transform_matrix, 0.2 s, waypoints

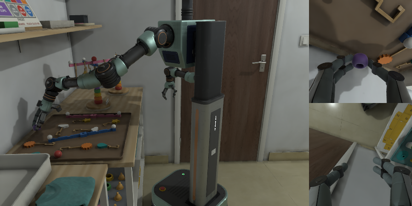R 468 -324 766, 11 -13 -99, 40 91 -7, 59, tips 0 -39 146, 12 37 147, -12 38 146. L 416 775 882, 12 49 -86, -97 25 1, 31, tips 0 24 145, 12 -25 147, -12 -23 146. Base. Camera -827 1149 1390, 67 -67 -33, -71 -70 -2
right matrix: -0.909 0.400 0.113 0.468 0.387 0.914 -0.125 -0.324 -0.153 -0.070 -0.986 0.766; gripper: 0.059; thumb: 0.000 -0.039 0.146; index: 0.012 0.037 0.147; middle: -0.012 0.038 0.146
left matrix: -0.216 -0.969 0.119 0.416 -0.837 0.246 0.489 0.775 -0.503 0.006 -0.864 0.882; gripper: 0.031; thumb: 0.000 0.024 0.145; index: 0.012 -0.025 0.147; middle: -0.012 -0.023 0.146
base: 0.000 0.000 0.000

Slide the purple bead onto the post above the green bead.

right matrix: -0.909 0.400 0.113 0.468 0.387 0.914 -0.125 -0.324 -0.153 -0.070 -0.986 0.765; gripper: 0.060; index: 0.012 0.038 0.147
left matrix: -0.258 -0.961 0.097 0.425 -0.822 0.271 0.502 0.749 -0.508 0.050 -0.860 0.918; gripper: 0.016; thumb: 0.000 0.019 0.144; index: 0.012 -0.018 0.145; middle: -0.012 -0.019 0.145
